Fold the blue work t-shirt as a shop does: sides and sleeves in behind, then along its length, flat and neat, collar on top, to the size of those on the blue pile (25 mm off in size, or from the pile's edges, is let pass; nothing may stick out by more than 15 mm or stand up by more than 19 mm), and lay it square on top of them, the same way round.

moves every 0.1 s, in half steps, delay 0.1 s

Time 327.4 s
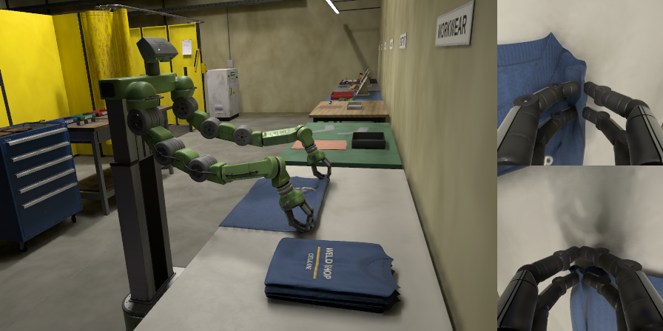C517 R546657563545588487415547525000t518491645i518507645m482511645r482490645e449608607 L592657708545588487585453475007t518513645i518490644m482489645r482511645e486601725

Rt500485501m500514501r500484501 Lt501512501i500485502m500484501
Rt500492500m500505500r500494500 Lt500503500i500494500m500494500r500506500
Li500499500r500501500
Li500501500m500502500r500499500
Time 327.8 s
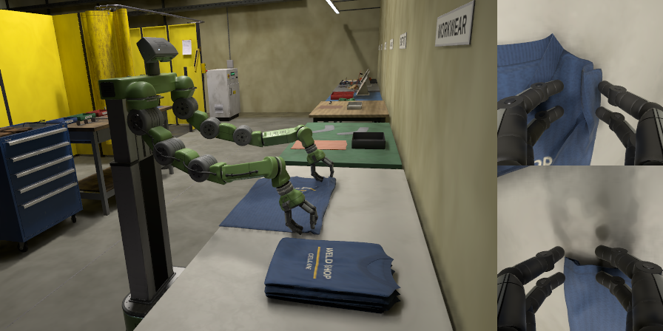C517 R546657563545588487415547525037t518474646i518526647m482528646r482472646e448608607 L592657708545588487585453475040t519528646i518472646m482471647r482528646e486601725

hold
Lm500501500
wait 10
L496498499
hold
hold
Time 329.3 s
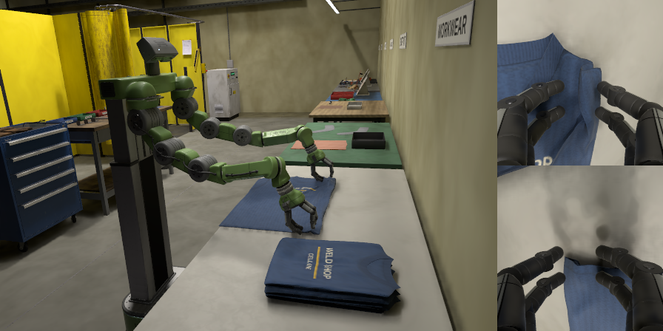C517 R546657563545588487415547525038t518473646i518527647m482527646r482473646e448608607 L592657708545588487585453475038t518527646i518473646m482473647r482528646e486601725

hold
R498494500 L497494503
R498492500 L497490503
R496486501 L497484503
R494480501 L495478503
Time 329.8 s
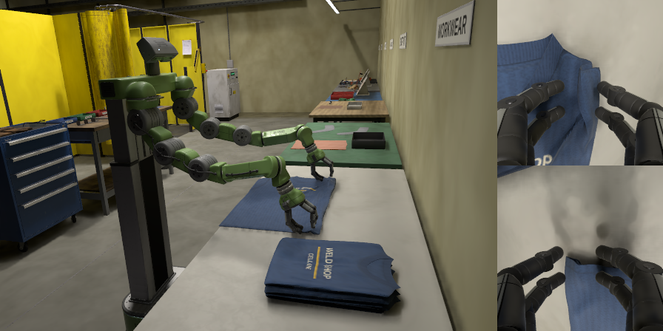C517 R546656563545588487415547525038t518473646i518527647m482527646r482473646e449608607 L592656708545588487585453475038t518527646i518473646m482473647r482528646e486601725

R492472502 L493472504500500502500
R491466504500500502500 L491468504
R489462505 L489464505500500502500
R489462505501500504500 L485464505501500504500
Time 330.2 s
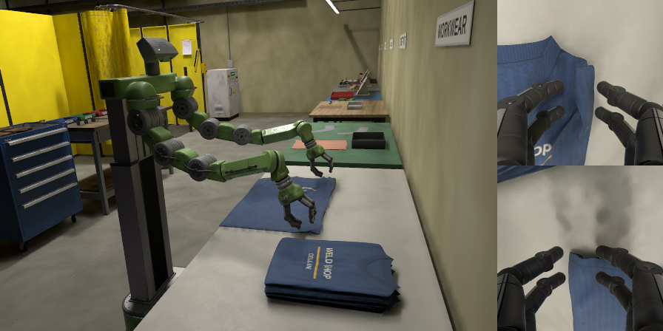C517 R544650564544589487415546525038t518473646i518527647m482527646r482473646e448608607 L591650709544589487585454475038t518527646i518473646m482473647r482528646e486600725

R485470505 L483468506501500504500
R481476506501500504500 L481476508501500504500
R474484510501500506500 L474484510501500506500
R470484511504500507500 L468486513504500507500
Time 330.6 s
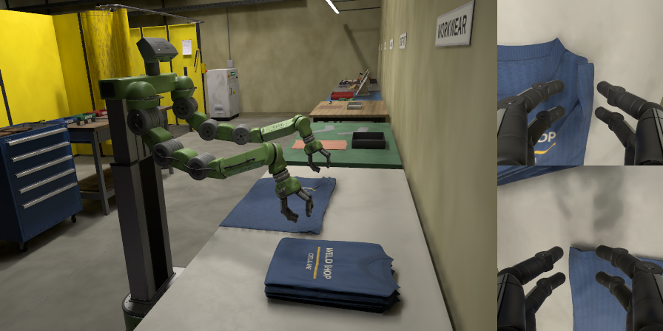C517 R541645565542590487414544525038t518473646i518527647m482527646r482473646e448607607 L588645710542590488586456475038t518527646i518473646m482473647r482528646e485600726

R461488517505500511500 L460488515503500512500
R455488518503500512500 L454488516503500512500
R447490522503500514500 L449490519505500513500
R444492525505500515500 L444492523505500515500
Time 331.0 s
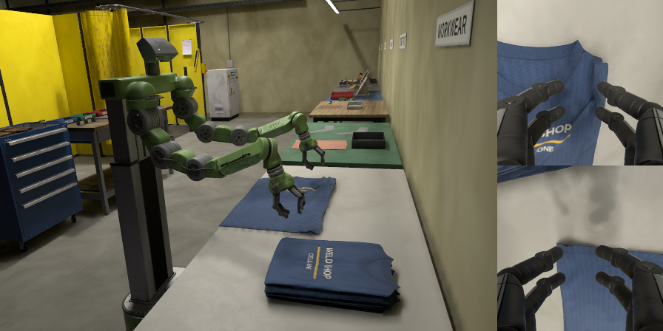C517 R533643568535593489411537526038t518473646i518527647m482527646r482473646e445608608 L579642713535593490589463474038t518527646i518473646m482473647r482528646e482602727

R442492525505500515500 L440492523503500516500
R440496525505500515500 L439494522503500516500
R442496525503500516500 L441496521503500516500
R446498524503500516500 L443498521505500515500
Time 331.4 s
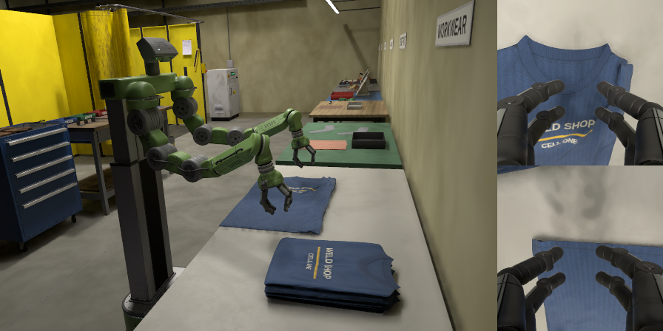C517 R521641573526596493408527527038t518473646i518527647m482527646r482473646e441610610 L567641718526596492593473473038t518527646i518473646m482473647r482528646e477604728

R448502524505500513500 L445502520505500513500
R450504523505500513500 L449504517503500514500
R450506523503498514500 L450506517503500514500
R452508523503498514500 L451508519505500513500
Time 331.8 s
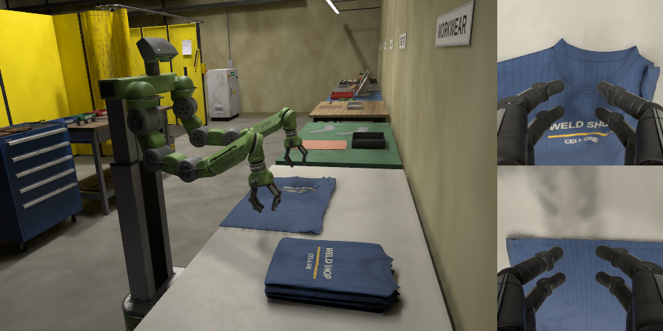C517 R510642578517598495406518528038t518473646i518527647m482527646r482473646e436610613 L556642722517598495595482473038t518527646i518473646m482473647r482528646e472605729

R455510520503500512500 L453510519505500511500
R457512520505500511500 L456510516502500510500
R459512519504500509500 L460512515502502510500
R463512516502500510500 L462512514502502510500
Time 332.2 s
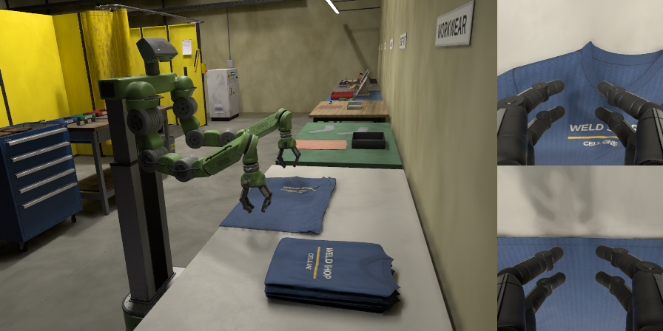C517 R501644583509600497404509528038t518473646i518527647m482527646r482473646e431611616 L546644726510600497596490472038t518527646i518473646m482473647r482528646e467606730

R467512516502500508500 L464512512502500510500
R470512515502500508500 L468512511502500508500
R474510512502500508500 L474510510503500505500
R476510511503500505500 L477508507503500505500
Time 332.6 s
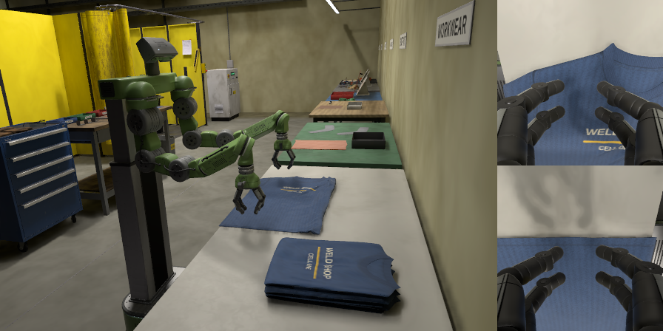C517 R494647586504600498404504528038t518473646i518527647m482527646r482473646e427611618 L539647728504600499596496472038t518527646i518473646m482473647r482528646e463607731

R479508509503500503500 L481506506501500506500
R483506506501500504500 L483506506
R489504505 L489504505500500502500
L493502504
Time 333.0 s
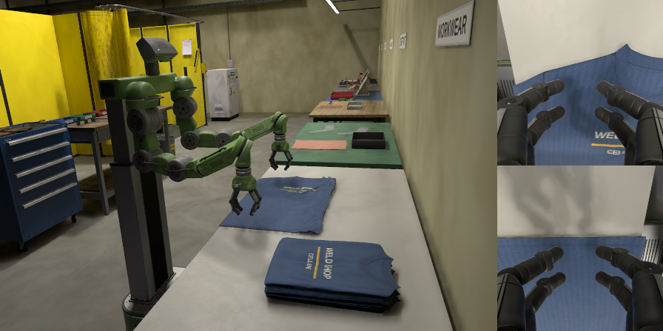C517 R490649588501600500404501528038t518473646i518527647m482527646r482473646e424612620 L536648729501600500596499472038t518527646i518473646m482473647r482528646e461607732

R496500501 L494500501
Re496470501 L496500501
Re496470501
R498498500
hold
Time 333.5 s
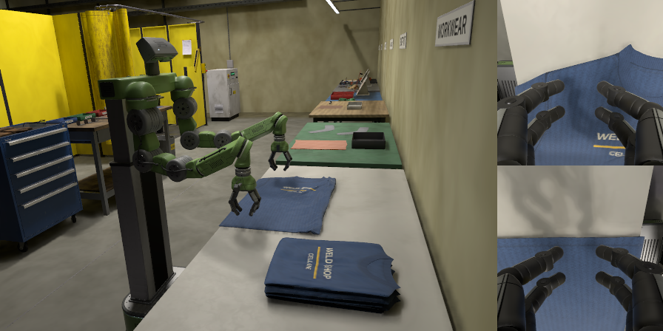C517 R490649588500600500404501528038t518473646i518527647m482527646r482473646e424612620 L535649730500600500596500472038t518527646i518473646m482473647r482528646e460607732

hold
R498500500 L500500500
R498502502 L502502500500502500500
R500506502 L504506499500504500500
R501508504500502500500e504498501 L506510499500506500500
R501512504e502498502 L508514498500506500500
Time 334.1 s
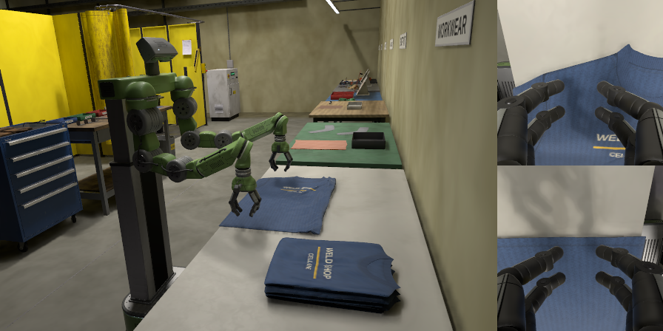C517 R490650588500600500404500528038t518473646i518527647m482527646r482473646e424612620 L536650730500600500595500470038t518527646i518473646m482473647r482528646e461608732

R499518506500502500500e500500502 L510516498500506500500
R499522506e498504502 L508522498500506500500
R501522504 L508522498500506500500
R498524502 L504524499500506500500
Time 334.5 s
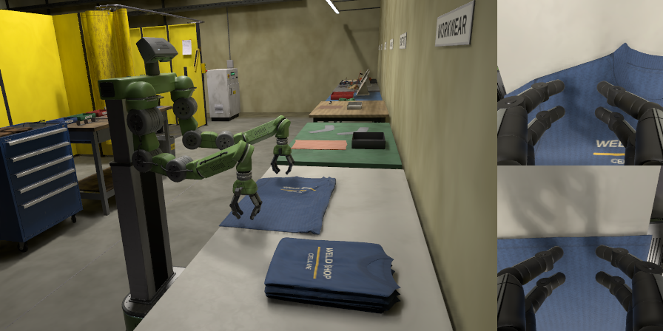C517 R491654589500600500404500529038t518473646i518527647m482527646r482473646e423612621 L538654729500600500594500466038t518527646i518473646m482473647r482528646e463609731

R498522500500500500500 L504524499
R498522502 L502522498
R498520500 L500518500
R498516500 L498514500
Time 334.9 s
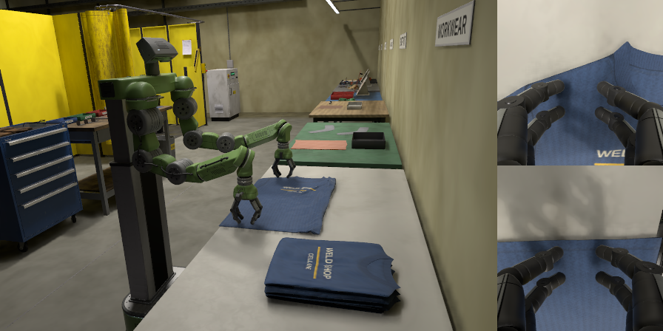C517 R491659589500600500404500529038t518473646i518527647m482527646r482473646e423615621 L539659729499600500593501464038t518527646i518473646m482473647r482528646e464611731

R498508500 L498510500
R498502500
hold
hold
hold
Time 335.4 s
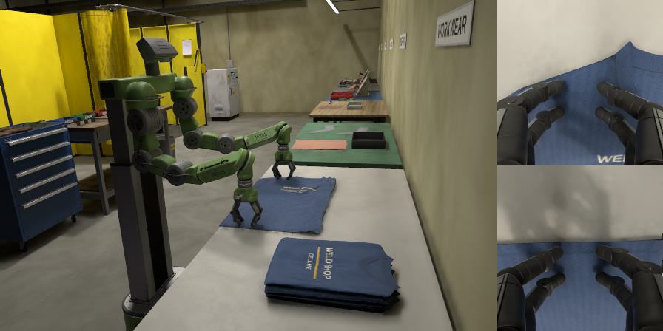C517 R491661589500600500404500529038t518473646i518527647m482527646r482473646e423617621 L539661729500600500593500464038t518527646i518473646m482473647r482528646e464613731

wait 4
R498500498 L498500500
R498502498 L498504500
R498504500 L498506500
L498506500
R498502500 L498506500
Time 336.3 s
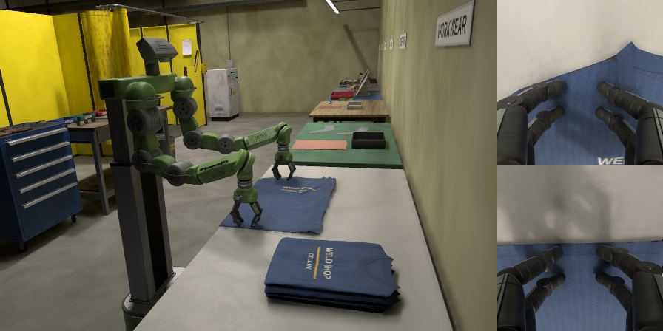C517 R491662589500600500404500529038t518473646i518527647m482527646r482473646e423617621 L539662729500600500593500464038t518527646i518473646m482473647r482528646e463613731

R498502500 L498508500
R500504500
L496508501500502500500
R500504500 Lt500500501r500499501
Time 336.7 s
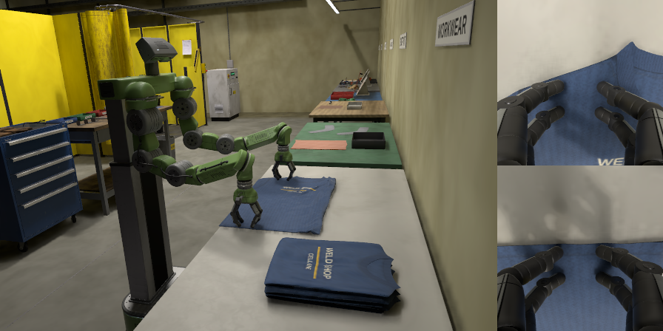C517 R491662589500600500404500529038t518473646i518527647m482527646r482473646e423617621 L539663729500600500593500463038t518527646i518473646m482473646r482527646e464613731

L498508500500500500500
R498504500
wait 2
Rt500504500i500495500m500496500r500504500 Lt500494500i500504500m500504500r500495500
hold
Rt500504500r500504500 Li500505500r500495500
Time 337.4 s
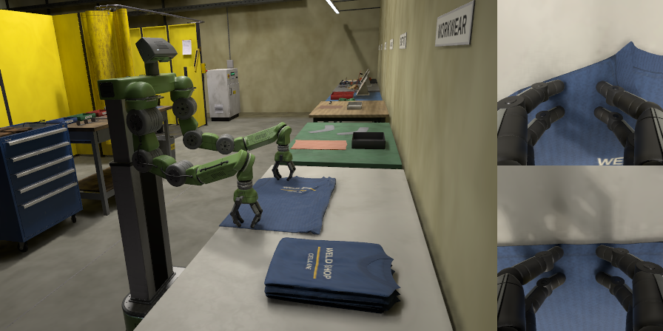C517 R491662589500600500404500529037t518474646i518526646m482527646r482473646e423617621 L540662729500600500593499463036t518526647i518474646m482473646r482526647e463614731

Rt500504500i500495500m500496500r500504500 Lt500494500i500504500m500504500r500495500
R498506502t500504500i500496500m500496500r500504500 Lt500495500i500504500m500504500r500495500
Rt500504500i500496500r500504500 Lt500495500i500504500
Rt500504500i500496500m500496500r500504500 Lt500495500i500504501m500504501r500496501
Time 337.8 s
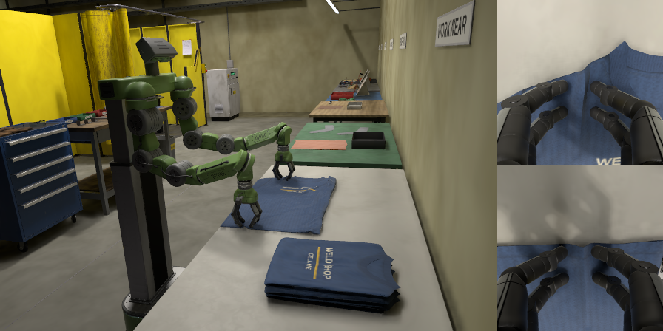C517 R491663589500600500404500529026t518479646i518520646m482522646r482478646e423617621 L540663729501600500593499463023t518518647i518479646m482477646r482520646e463614731

R498504500t500504501i500496501m500496501r500504501 Lt500495500i500504501r500496501
Rt500504501r500504501 L496510501t500495500i500504500m500504500r500495500
R498506500t500505500i500496500m500496500r500504500 Lt500495500i500506500m500505500r500494500
Rt500506500i500495500m500495500r500505500 L496510501t500495500m500505500r500495500
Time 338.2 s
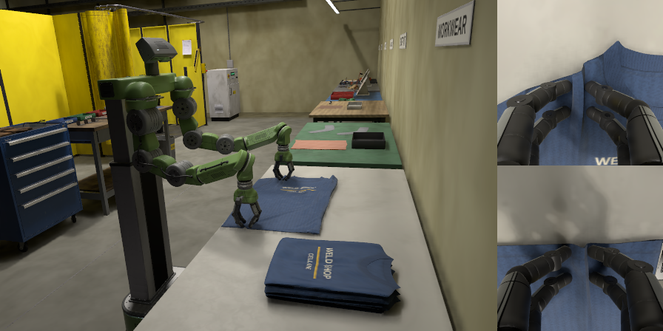C517 R491662589500600500404500529017t518483647i518516647m482518647r482482647e423617621 L540662729501600500593499463013t518513647i518483647m482481647r482515647e463614731

Rt500506500i500495500m500495500r500506500 L496508501t500495500i500505500r500495500
Rt500505500i500495500m500495500 Lt500495500i500505500m500504500r500495500
Rt500506500i500495500m500495500r500505500 Lt500494500i500506500m500505500r500495500
R496506501t500506500i500495500m500495500r500506500 Lt500499500r500495500
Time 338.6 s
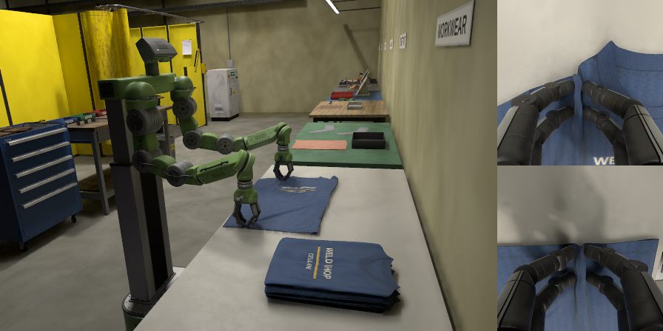C517 R491662589500600500404500529007t518489647i518512647m482513647r482487647e423617621 L539662729501600500593499463005t518508647i518487647m482485647r482510647e463614731

Rt500507500i500494500m500495500 Lt500500499i500504499m500505500r500495500
R497506503t500501499i500494500m500494500r500507500 Li500502499m500505500r500494500
Ri500498499m500494499r500507499 Lm500506499r500494499
Rm500493499r500508499 Lm500507499r500498499
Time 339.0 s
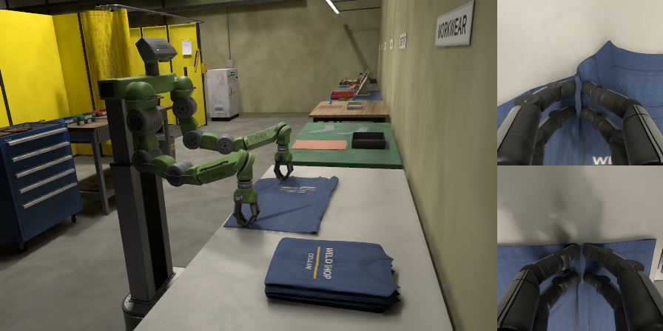C517 R491662589500600499404501529003t519491648i518510648m482511648r482491648e423617621 L539662729501600500593500463004t518508647i518488647m482488647r482507647e463613731

Rm500492499r500504499 Lt500491496i500515494m500514494r500486493
Rt500508497i500490496m500490496r500511495 L496508501t500482491i500527486m500527486r500474485
Rt500517492i500477489m500477487r500524487 Lt500475485i500536477m500535477r500464475
R498508500t500524487i500466480m500466478r500535477 L498508500i500534478
Rt500526485i500464477m500464476r500537475 Lm500534478r500465476
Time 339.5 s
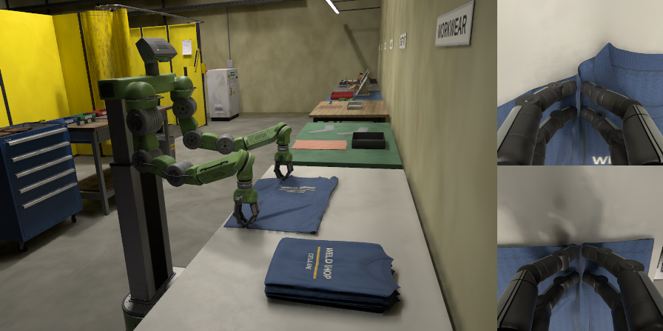C517 R491662589500600500404500529002t519492647i518509647m482509648r482492648e423617621 L539662729500600500593500463000t518506646i518490647m482490647r482506647e463613731

Rt500525485m500464476r500537475 L496508501t500477486
hold
hold
hold
L496510501
hold
hold
R498508500
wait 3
R496506501
L496508501
hold
L496510501
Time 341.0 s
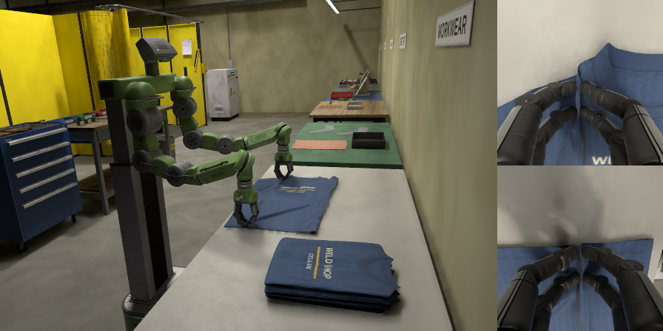C517 R491662589500600500404500529000t518493647i518509647m482509647r482493647e423617621 L539663729500600500593500463000t518506646i518490646m482490646r482506647e463614731

R498508500
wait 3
R496506501 L496508501
hold
hold
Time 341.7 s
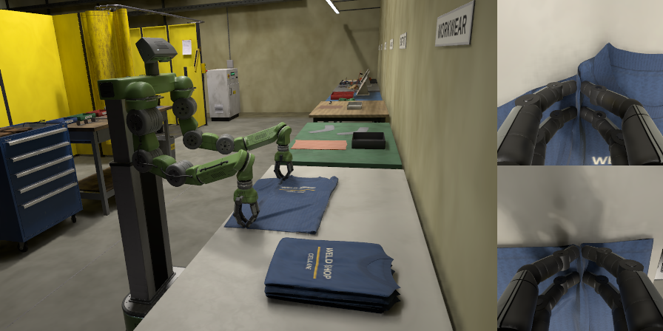C517 R491662589500600500404500529000t518493647i518509647m482508647r482493647e423617621 L539663729500600500593500463000t518506646i518490646m482490646r482506647e463614731

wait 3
R498504500 L496506501
R498498500e502492500 L496498501e500492500
R498486500e500480500 L498488500e500480500
R496470501e500468500 L498472500e500468500
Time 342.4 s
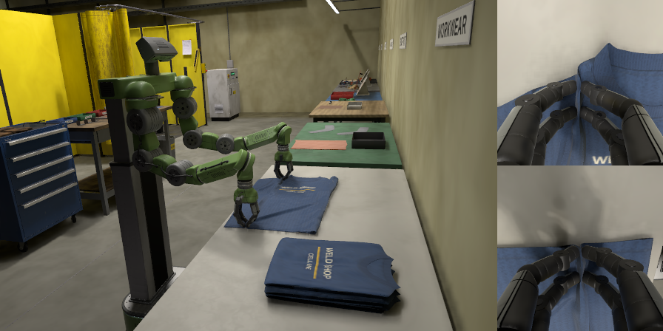C517 R491662589500600500404500529000t518492647i518508646m482509647r482493648e423617621 L539662729500600500593500463000t518506646i518490646m482490646r482506647e463613731

R496458501e502460500 L496458501e502460500
R496448501e504454499 L496446501e502454500
R496444501e503450497 L498442500e504450499
R498446500e503450497 L498446500e504450499
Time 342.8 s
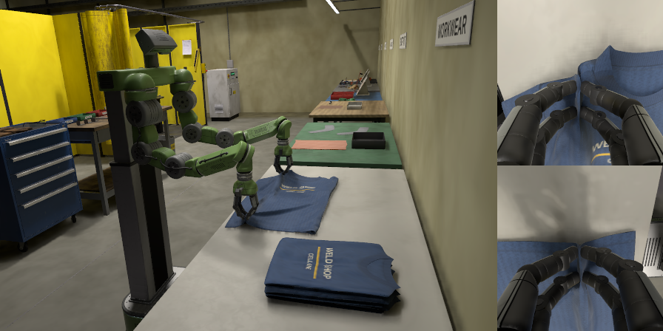C517 R491652589500600500404500529000t518492647i518508646m482509647r482493648e422609621 L539653729500600500593500463000t518506646i518490646m482490646r482506647e463605731

R498454500e504452499 L498454500e504454499
R500456500e504456499 L498458500e504456499
R498456500e503456497 L498456500e504456499
R498454500e503456497 L498454500e504454499
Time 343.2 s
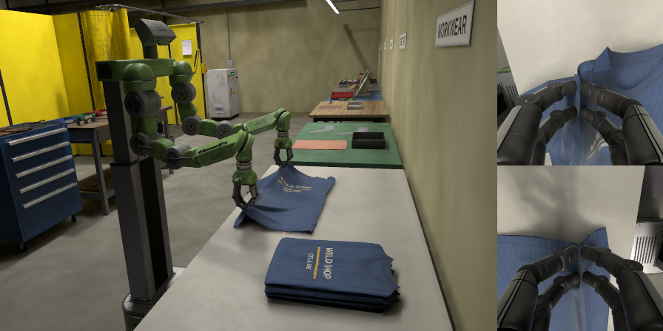C517 R491642589500600500404500529000t518492647i518508646m482509647r482493648e423599621 L539643729500600500593500463000t518506646i518490646m482490646r482506647e463595731

R496454501e502456498 L498452500e504454499
R498454498e503456497 L498454500e504456499
R498458498e503456497 L498458500e502458500
R498458500e504458499 L498458500e502458500
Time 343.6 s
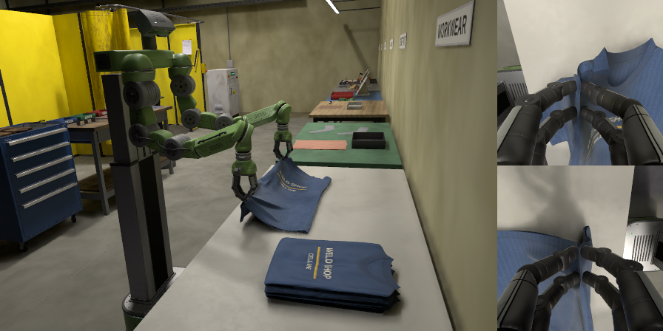C517 R491633589500600500404500529000t518492647i518508646m482509647r482493648e423589621 L539633729500600500593500463000t518506646i518490646m482490646r482506647e463586731

R498456500e502458500 L496456501e502458500
R498456500e504458499 L496456501e502456500
R496456501e504456499 L498456500e504456499
R496456501e504456499 L498456500e504456499
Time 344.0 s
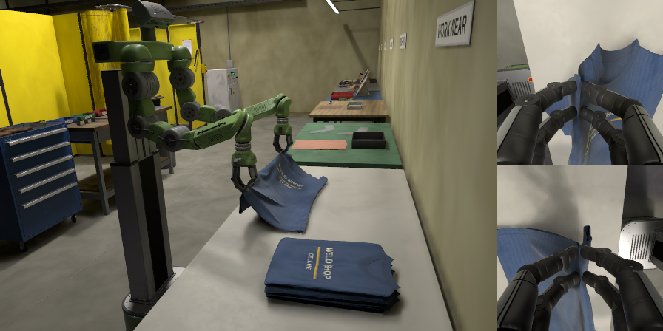C517 R491624589500600500404500529000t518492647i518508646m482509647r482493648e423580621 L539625729500600500593500463000t518506646i518490646m482490646r482506647e463577731

R498456500e504456499 L498456500e504456499
R498456500e503458497 L496456501e504456499
R498458500e504458499 L498458500e504458499
R498466500e502462500 L498464500e502462500
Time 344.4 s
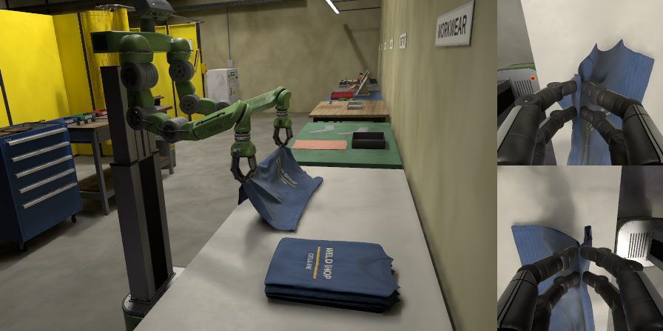C517 R491615589500600500404500529000t518492647i518508646m482509647r482493648e423571621 L539616729500600500593500463000t518506646i518490646m482490646r482506647e463568731

R498476500e502470500 L498474500e502470500
R496486501e502484500 L496486501e502482500
hold
hold
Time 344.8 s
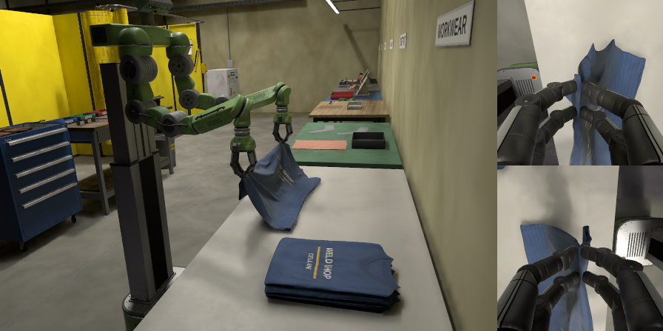C517 R491611589500600500404500529000t518492647i518508646m482509647r482493648e422565621 L539611729500600500593500463000t518506646i518490646m482490646r482506647e463561731

hold
hold
hold
hold
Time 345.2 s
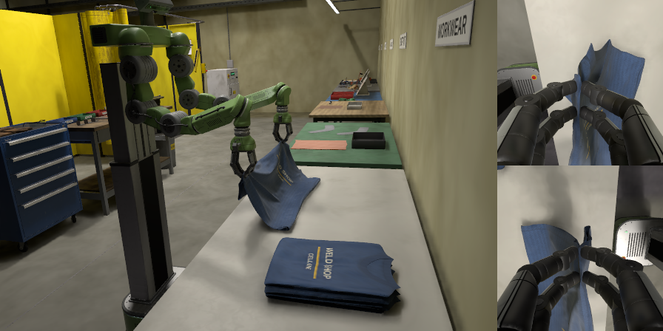C517 R491611589500600500404500529000t518492647i518508646m482509647r482493648e422565621 L539611729500600500593500463000t518506646i518490646m482490646r482506647e463561731

R498494498 L496494501
R496490499500500498500 L496490501500500498500
R494484499499500496500 L494482499499498496500
R491478498499500494500 L490476500499498494500
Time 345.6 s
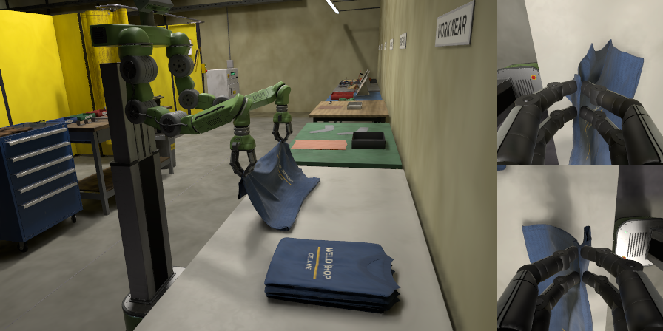C517 R490610589500600500404501529000t518492647i518508646m482509647r482493648e422565621 L539610729501600500593499463000t518506646i518490646m482490646r482506647e463561731

R489470496499500494500 L486468501499498494500
R487464497498500492500 L482464502496498493500
R485460497498500490500 L480458500496498491500
R481458496498500490500 L476458501496496491500
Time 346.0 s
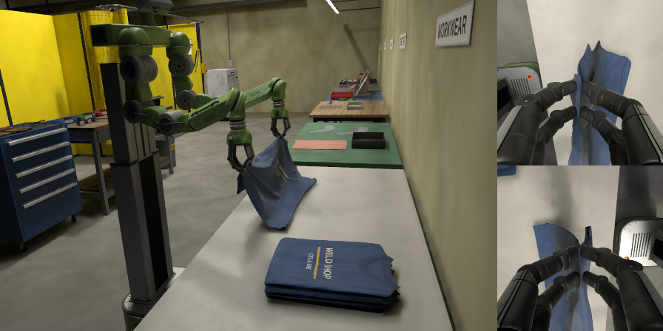C517 R489604588506600498405506529000t518492647i518508646m482508647r482493648e419564622 L537604729506600498593494465000t518506646i518490646m482490646r482506647e459561732

R479454496497500488500 L472454502497496488500
R475454497495500489500 L468452503497496488500
R473454498495500489500 L464452502495498489500
R471454496497500486500 L462454504495498489500
